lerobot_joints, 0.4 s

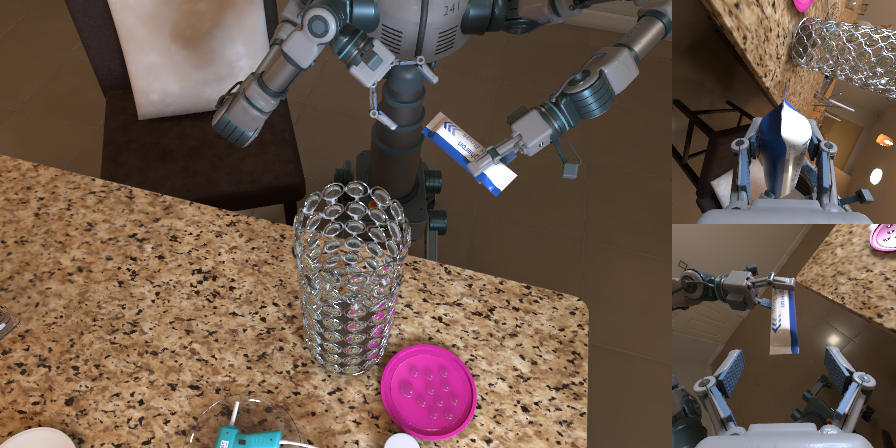R joints 73 30 -26 128 -98 89 59, 432 -38 238, 36 76 -54, 52 -65 -56, 96. L joints -33 138 40 112 -8 20 45, 533 78 175, 35 -77 -53, 43 -37 82, 51. Torso joints 271. Base. Camera 1156 -168 884, -58 -1 -82, -2 100 0
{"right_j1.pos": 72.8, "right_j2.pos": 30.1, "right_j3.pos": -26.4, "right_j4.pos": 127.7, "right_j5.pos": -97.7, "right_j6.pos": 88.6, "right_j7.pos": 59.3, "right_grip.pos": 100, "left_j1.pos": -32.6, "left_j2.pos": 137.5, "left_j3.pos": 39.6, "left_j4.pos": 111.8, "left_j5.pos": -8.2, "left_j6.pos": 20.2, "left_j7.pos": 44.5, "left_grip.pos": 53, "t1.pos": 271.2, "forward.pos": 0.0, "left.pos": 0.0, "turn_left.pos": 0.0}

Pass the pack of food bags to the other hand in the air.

{"right_j1.pos": 73.5, "right_j2.pos": 33.4, "right_j3.pos": -22.2, "right_j4.pos": 129.6, "right_j5.pos": -92.0, "right_j6.pos": 90.4, "right_j7.pos": 60.3, "right_grip.pos": 100, "left_j1.pos": -32.6, "left_j2.pos": 137.5, "left_j3.pos": 39.7, "left_j4.pos": 111.7, "left_j5.pos": -8.1, "left_j6.pos": 20.3, "left_j7.pos": 44.6, "left_grip.pos": 44, "t1.pos": 271.2, "forward.pos": 0.0, "left.pos": 0.0, "turn_left.pos": 0.0}
